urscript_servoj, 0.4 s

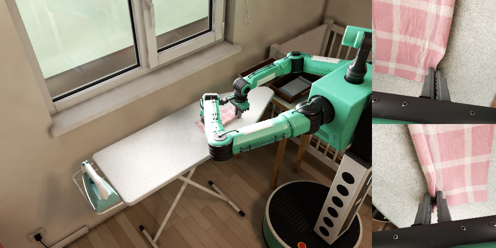R joints 80 -14 -91 74 77 -89 2, 492 238 74, 6 -1 -100, 100 -6 6, 10. L joints 81 77 -92 112 83 -79 -57, 499 437 74, 4 0 -100, -100 6 -4, 2. Torso joints 620. Base. Camera -525 1293 1356, 60 -42 -68, -59 -81 -3
servoj([1.4001, -0.2507, -1.5864, 1.2877, 1.3455, -1.5575, 0.0310]) # right
rq_move(231) # right
servoj([1.4197, 1.3375, -1.6044, 1.9614, 1.4401, -1.3804, -0.9925]) # left
rq_move(250) # left
set_torso([0.620])
set_base([0.000, 0.000, 0.0000])

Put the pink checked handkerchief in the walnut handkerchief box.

servoj([1.3998, -0.2519, -1.5829, 1.2577, 1.3462, -1.5539, 0.0022]) # right
rq_move(255) # right
servoj([1.4193, 1.3165, -1.5998, 1.9325, 1.4441, -1.3830, -1.0008]) # left
rq_move(255) # left
set_base([0.000, 0.000, -0.0002])
